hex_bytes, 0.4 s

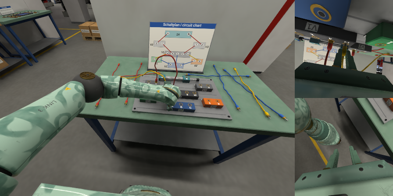R 432 319 25, -39 90 19, 43 -1 90, 34. L 105 421 472, 8 55 83, -100 -1 10, 13. Base. Head 6 47. Camera 499, 0 74 68, 100 0 0

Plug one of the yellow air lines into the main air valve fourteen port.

800800800800800800B0A876802859800800800FED800800800800800
